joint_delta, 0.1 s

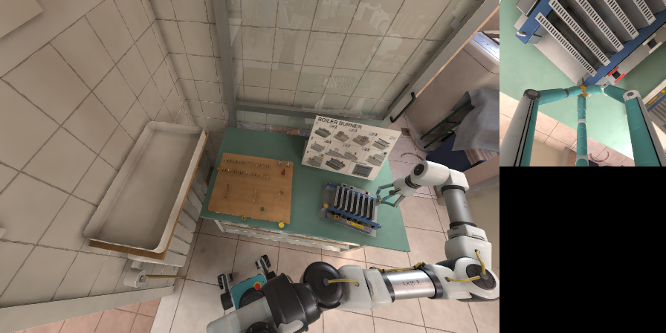R joints 87 114 -87 72 -84 85 166, 224 -783 76, 0 0 -100, 89 -47 0, 9, tips 0 -9 199, 10 7 200, -11 4 200. Torso joints 244. Base. Camera 155 -33 992, 47 -18 -86, -36 -93 0

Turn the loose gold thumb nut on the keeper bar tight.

R500498495497501498502502t500501499i499499500m493501503 B500500500
